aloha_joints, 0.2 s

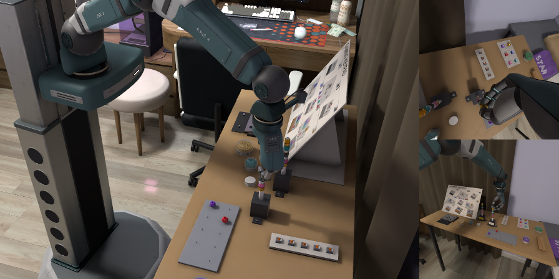R joints 15 51 66 63 40, 653 -127 168, -34 49 -80, 46 -65 -60, 7, tips 15 34 123, 23 53 125, 6 58 125. Torso joints 708. Camera 866 -935 828, -33 74 -58, 91 41 1
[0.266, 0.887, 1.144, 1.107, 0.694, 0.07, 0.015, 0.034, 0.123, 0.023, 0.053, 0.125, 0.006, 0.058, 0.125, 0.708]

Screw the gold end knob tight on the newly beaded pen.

[0.271, 0.839, 1.236, 1.064, 1.081, 0.00, 0.017, 0.052, 0.117, 0.021, 0.043, 0.121, 0.005, 0.048, 0.120, 0.708]
